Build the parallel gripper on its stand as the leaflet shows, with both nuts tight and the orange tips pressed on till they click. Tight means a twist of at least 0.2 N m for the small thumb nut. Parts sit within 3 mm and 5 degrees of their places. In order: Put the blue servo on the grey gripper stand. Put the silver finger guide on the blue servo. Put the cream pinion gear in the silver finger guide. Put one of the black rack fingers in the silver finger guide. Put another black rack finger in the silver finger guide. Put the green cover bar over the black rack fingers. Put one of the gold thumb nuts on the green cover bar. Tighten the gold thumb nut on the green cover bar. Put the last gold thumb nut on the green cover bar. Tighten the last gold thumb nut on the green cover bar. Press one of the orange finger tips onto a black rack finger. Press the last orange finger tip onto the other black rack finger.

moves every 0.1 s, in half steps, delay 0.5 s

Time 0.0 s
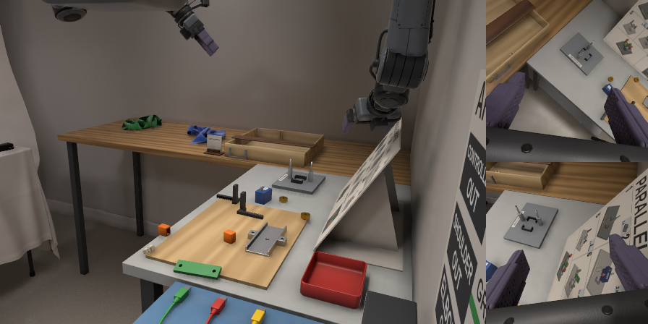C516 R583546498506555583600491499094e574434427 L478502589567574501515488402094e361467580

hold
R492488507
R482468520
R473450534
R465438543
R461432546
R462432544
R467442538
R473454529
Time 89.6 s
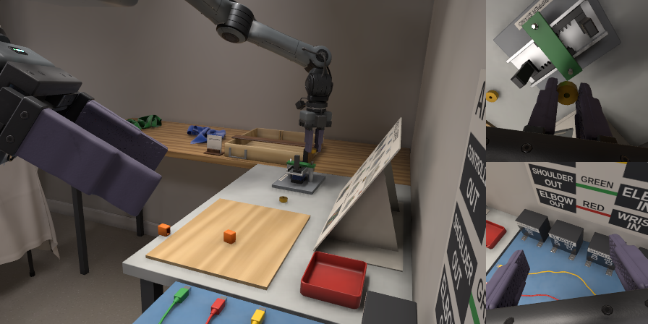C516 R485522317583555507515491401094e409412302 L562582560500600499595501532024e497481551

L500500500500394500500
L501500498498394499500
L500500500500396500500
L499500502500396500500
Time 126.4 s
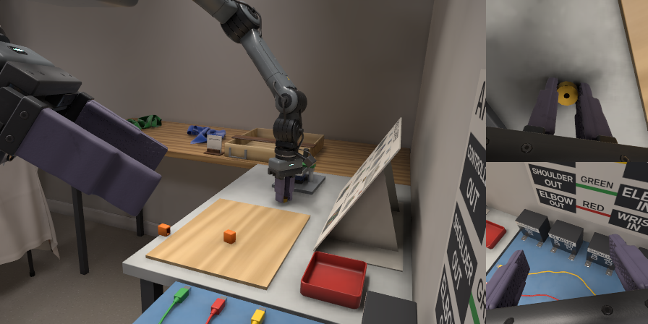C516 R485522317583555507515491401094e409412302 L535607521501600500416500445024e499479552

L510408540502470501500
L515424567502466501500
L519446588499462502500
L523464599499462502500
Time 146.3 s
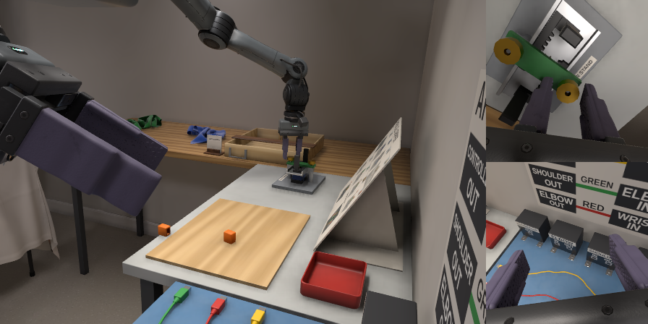C516 R485522317583555507515491401094e409412302 L546588569500600499402500481034e479488561

L500502500501440498500
L500500500503432499500
L502500501502416501500
L502500501500400500500
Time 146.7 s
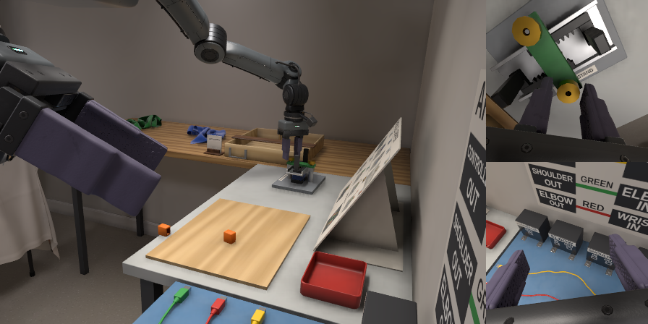C516 R485522317583555507515491401094e409412302 L546588569500600500411500454034e475500552

L502498501502394501500
L502498501502392501500
L506496501503394499500
L506496501504404500500
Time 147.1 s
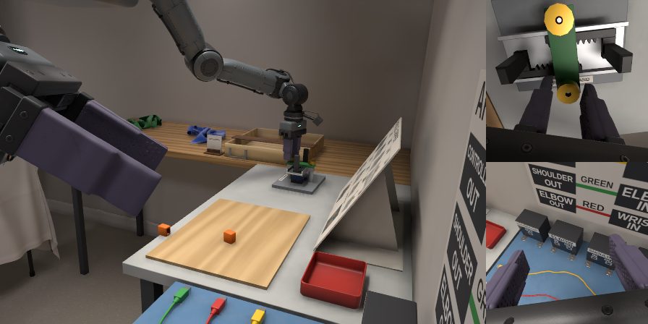C516 R485522317583555507515491401094e409412302 L546589568500600499452499412034e472512536

L504496500504442500500
L505496503504480500500
hold
L505496503503500499466
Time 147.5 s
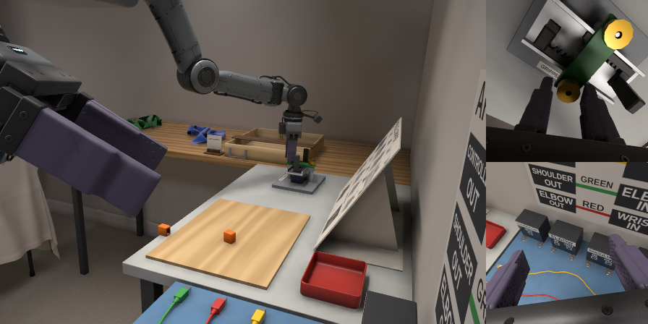C516 R485522317583555507515491401094e409412302 L545589568500600498531498405034e470518522

L503498499
hold
hold
hold
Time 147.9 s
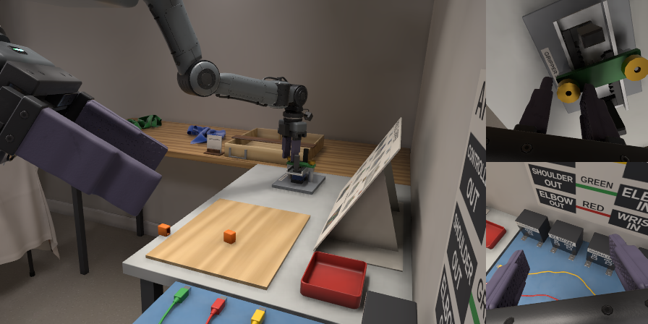C516 R485522317583555507515491401094e409412302 L545589568499600499555499417034e471518519

hold
hold
hold
hold
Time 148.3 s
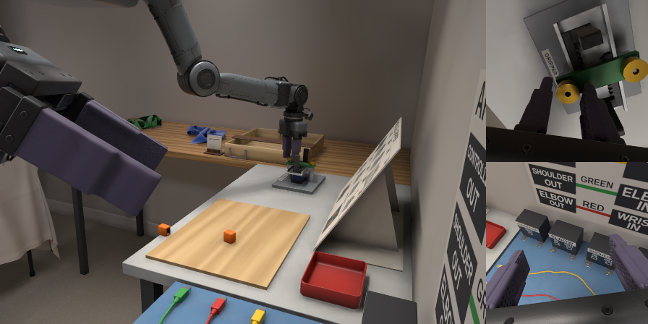C516 R485522317583555507515491401094e409412302 L546588568500600500555500417027e471519519

hold
L501500503500546500500e503498499
L501500503500592500500
L501500503500606500500
L501500503500608500500
L501500503498610499500
L501500503498610499500
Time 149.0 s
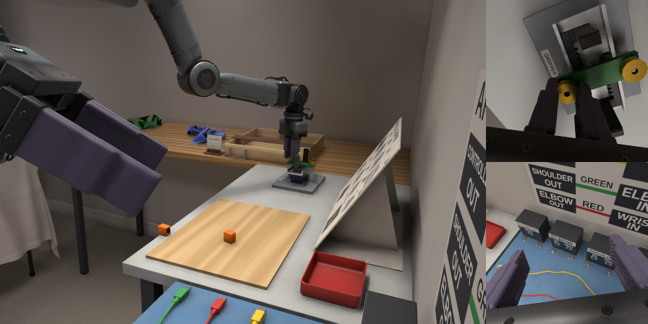C516 R485522317583555507515491401094e409412302 L546588568500600500543500410023e471518519

L501500503500608500500
L501500503500608500500
L501500503500608500500
L501500503500608500500
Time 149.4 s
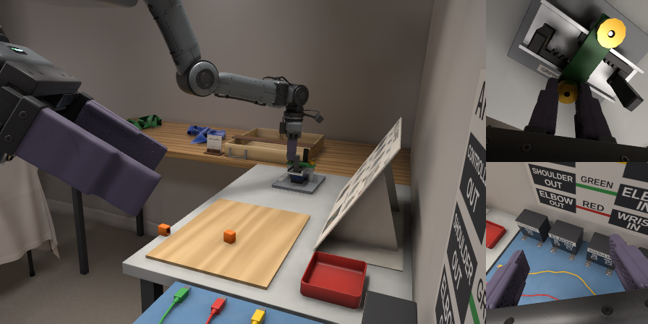C516 R485522317583555508515491401094e409412302 L546589568500600500473500404023e470518522

L501500503498610499500
L501500503498610499500
L501500503501608498500
L501500503501608498500
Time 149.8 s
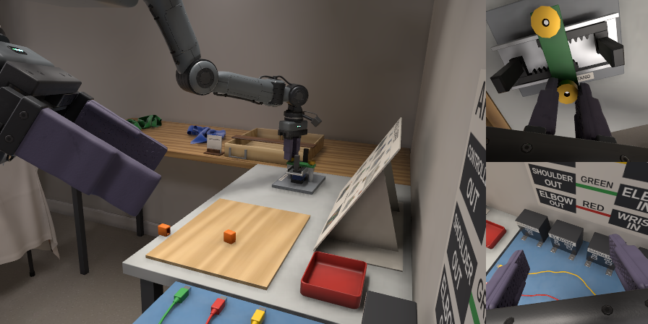C516 R485522317583555508515491401094e409412302 L546589568499600500411499454023e470517526

L501500503501608498500
L501500503501608498500
L501500503501610498500
L501500503500610500500
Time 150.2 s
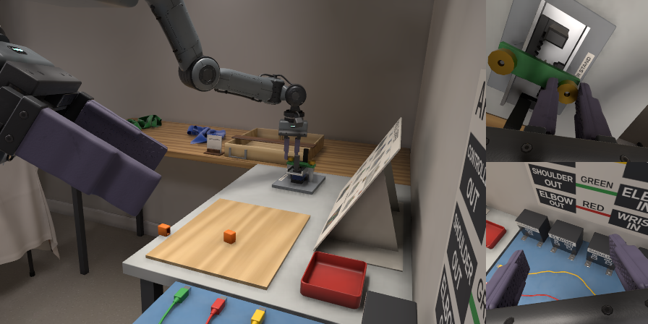C516 R485522317583555508515491401094e409412302 L546589568500600499410500543023e471514533

L501500503500608500500
L501500503500608500500
L501500503501608498500
L501500503501608498500
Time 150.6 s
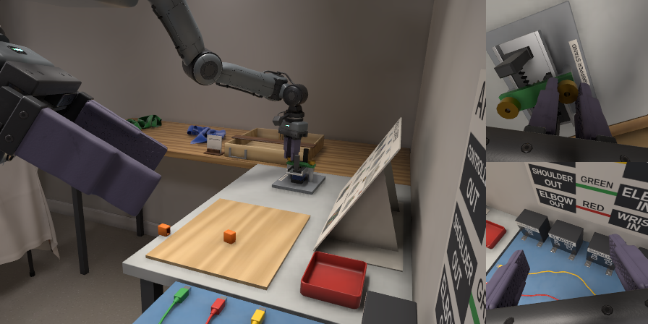C516 R485522317583555508515491401094e409412302 L546589568500600500471500596023e473509542

L501500503500610500500
L501500503500608500500
L501500503500608500500
L501500503500608500500
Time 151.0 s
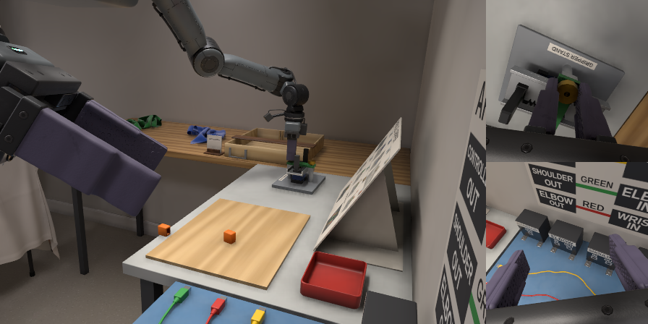C516 R485522317583555508515491401094e409412302 L546589568500600500550500587023e474503550

L501500503501608498500
L501500503501608498500
L501500503500608500500
L501500503500610500500
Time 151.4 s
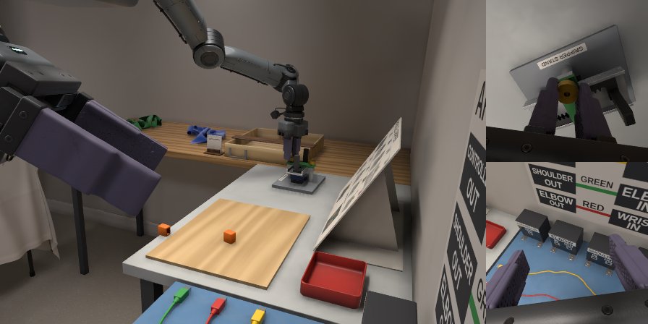C516 R485522317583555508515491401094e409412302 L546589568500600500597500522023e476497555

L501500503501608498500
L501500503501608498500
L501500503500608500500
L501500503500610500500
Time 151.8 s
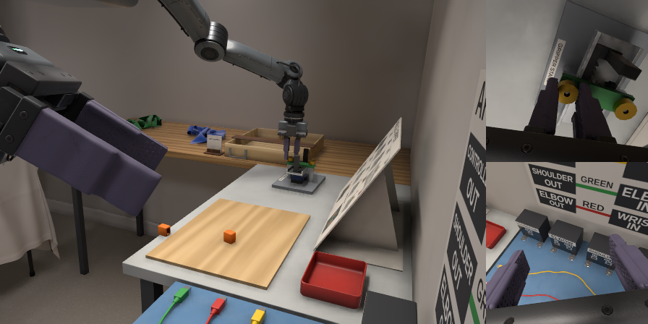C516 R485522317583555508515491401094e409412302 L546589568500600500588500453023e478492559

L501500503498608499500e506486505
L501500503498608499500
L501500503500608500500
L501500503501604498500
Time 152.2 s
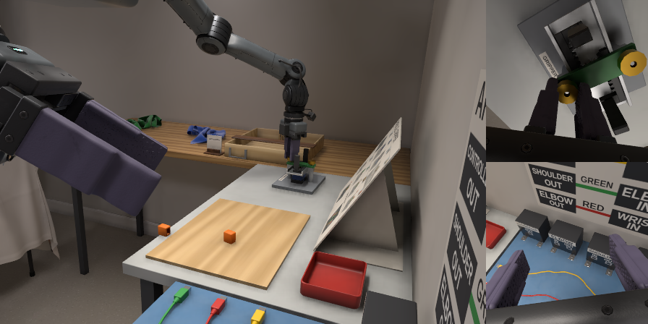C516 R485522317583555507515491401094e409412302 L546589568500600500515500401023e480487562

L501500503500578500500
L501500503500552500500
L501500503500540500500
L501500503500536500500
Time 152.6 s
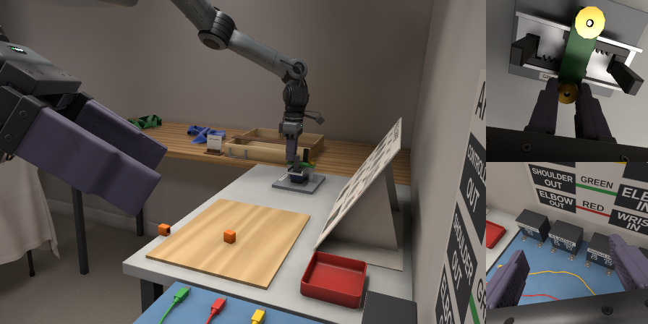C516 R485522317583555507515491401094e409412302 L546589568500600500446499416023e482484563

L502500501501536498500
L504500502501536498500e516472508
L502500501500536500500e527454508
L502500501500534500500e531452505
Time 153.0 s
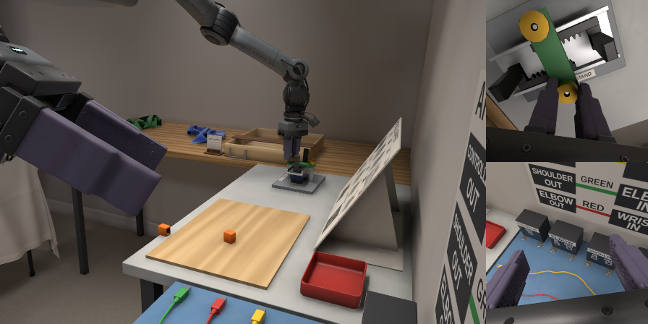C516 R485522317583555507515491401094e409412302 L546589568500600500411499455023e483482564

L502500501500534500500e530454501
L502500501501534498500e531456499
L502502501501534498500
L502502501500532500500
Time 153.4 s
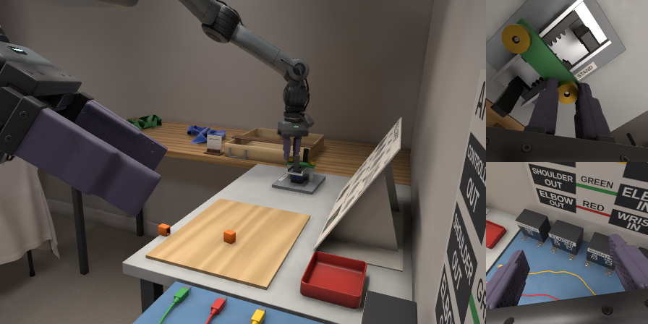C516 R485522317583555508515491401094e409412302 L546589568500600500402499481023e486476565

L501500503500522500500
hold
hold
L501500503501500498514
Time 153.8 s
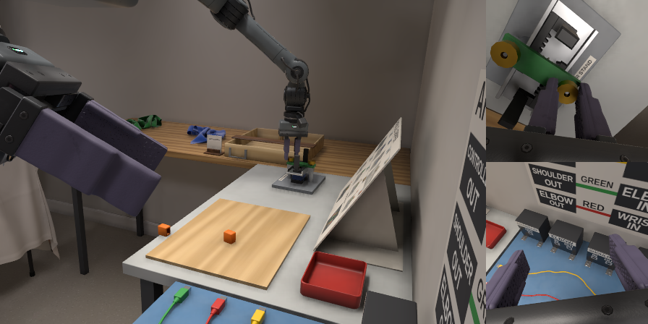C516 R485522317583555508515491401094e409412302 L546589568500600499401500510023e493467565

L501500503501500498511
hold
hold
L500502500500498500500e506496496
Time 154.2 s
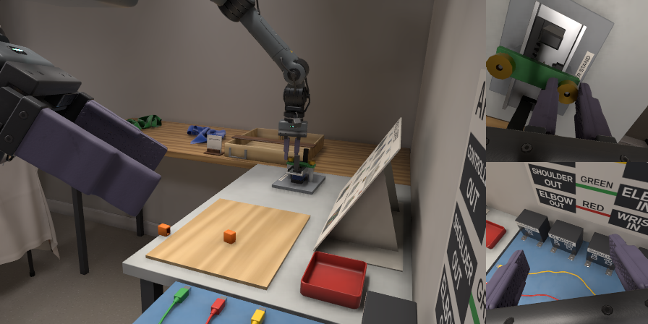C516 R485522317583555507515491401094e409412302 L546589568499600499402500520023e495464564

L499502497500468500500
L501500498500424500500
L497500501499398502500
L499500502500392500500
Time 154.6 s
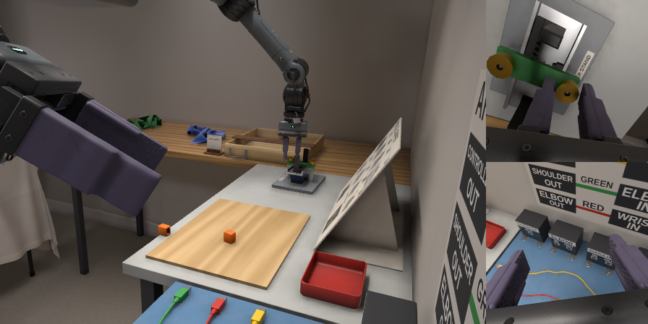C516 R485522317583555508515491401094e409412302 L546589569500600500402500520036e495464564

L500500500500392500500
L500500500500392500500
L502500501500392500500
L500500500499392502500
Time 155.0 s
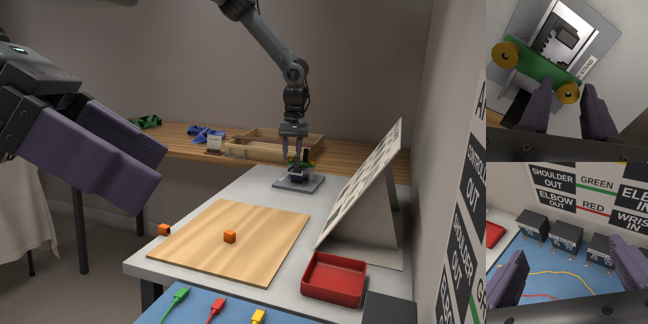C516 R485522317583555507515491401094e409412302 L546589568500600499404500472034e494465564

L500500500499392502500
L501500498500392500500
L498500499502392501500
L498500499502392501500
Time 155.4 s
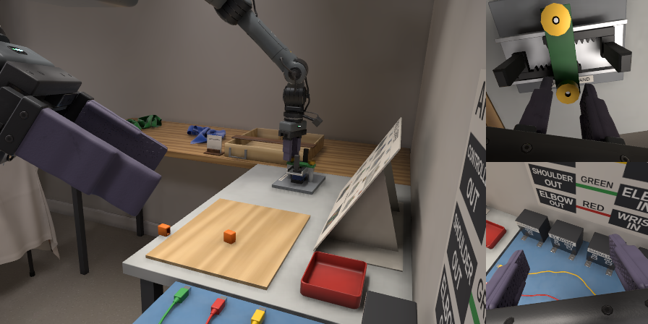C516 R485522317583555507515491401094e409412302 L546589569500600500455500411034e492467565

L501500498500392500500
L500500500500392500500
L501500503500392500500
L500500500500392500500
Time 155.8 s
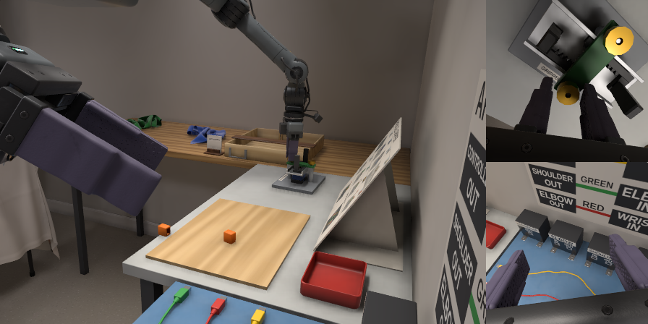C516 R485522317583555507515491401094e409412302 L546589569500600499526499403034e490470565

L500500500500392500500e496506500
L500502500499392502500
L500500500500392500500
L498500499500392500500
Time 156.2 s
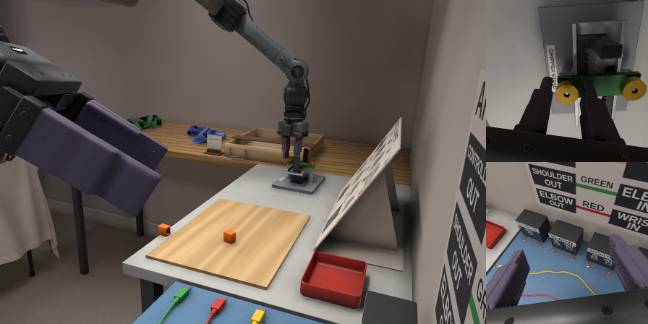C516 R485522317583555507515491401094e409412302 L546589568500600500589500453034e488473565

L500500500499392502500
L501500498500392500500
L500500500500392500500
L499500502500392500500
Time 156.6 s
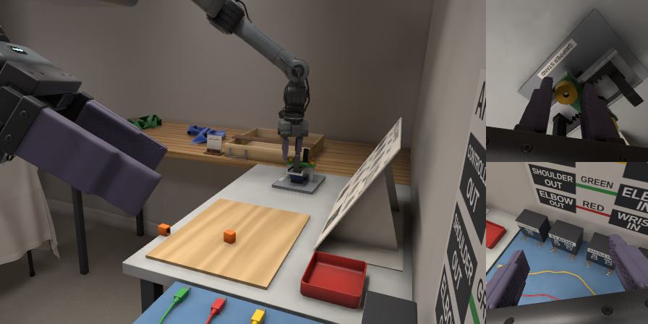C516 R485522317583555507515491401094e409412302 L546589569500600500590500543034e487475565

L502500501500392500500
L498502499499392502500
L500500500499392502500
L501500498500392500500e495510497
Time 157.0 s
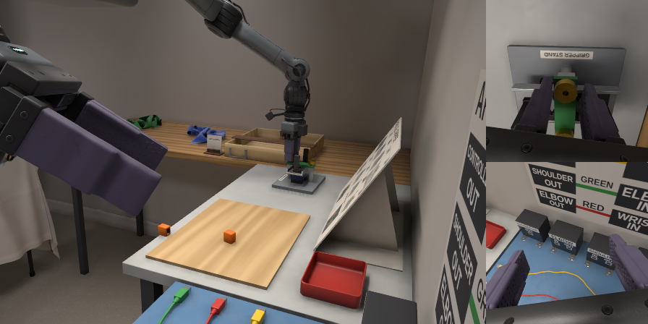C516 R485522317583555507515491401094e409412302 L546589568500600500539500592034e485478565

L500500500500392500500
L500500500500392500500
L500500500500392500500
L500500500500394500500
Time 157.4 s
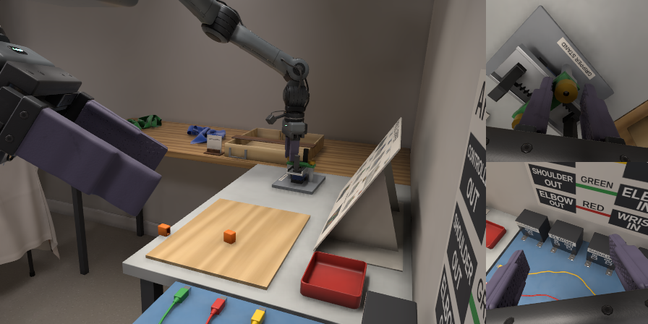C516 R485522317583555507515491401094e409412302 L546589569499600499449500586034e483482563

L502500501500412500500e488526488
L501500498500438500500e481542478
L501500498500452500500e478554466
L499502502500456500500e479558459
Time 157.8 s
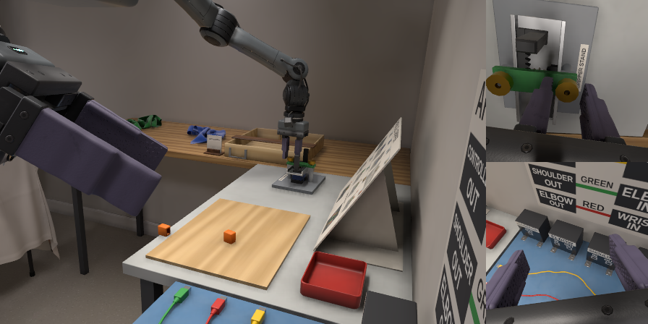C516 R485522317583555507515491401094e409412302 L546589568500600499402500521034e481485563

L499502502500456500500
L500500500502450501500
L502498501502440501500
L500502500500434500500
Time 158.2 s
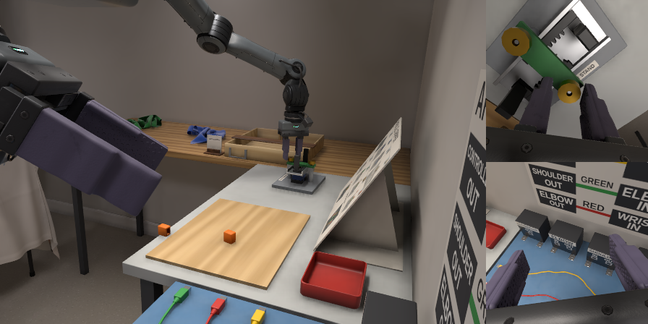C516 R485522317583555507515491401094e409412302 L546589568500600499404500472034e478493558

L499502502500422500500
L502500501502406501500
L499498497502424501500
L501498498503464499500
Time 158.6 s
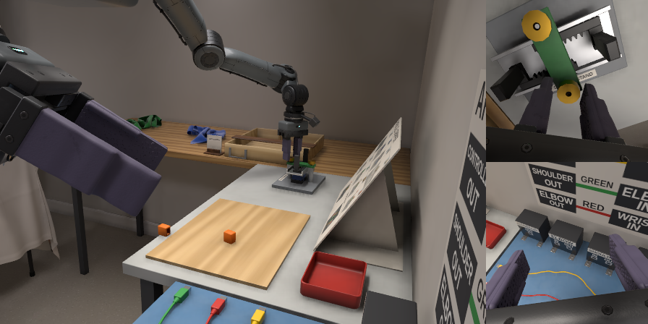C516 R485522317583555507515491401094e409412302 L546589568500600499421500439034e474505547

hold
L504498502503500499466
hold
L502500501500500500500
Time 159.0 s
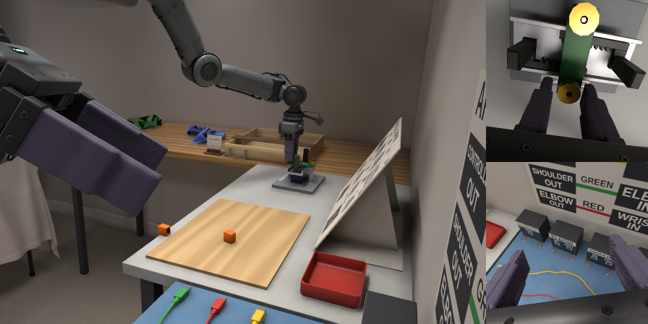C516 R485522317583555507515491401094e409412302 L545589568499600498476498403034e471515530

hold
hold
hold
hold
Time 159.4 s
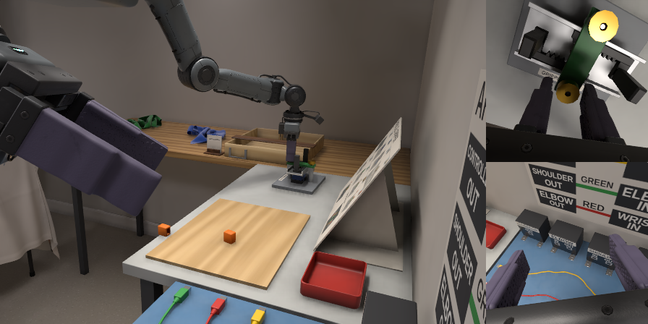C516 R485522317583555507515491401094e409412302 L545589568500600500480500402034e470516530

hold
hold
L501498503500528500500e499502497
L501498503500572500500e499502497
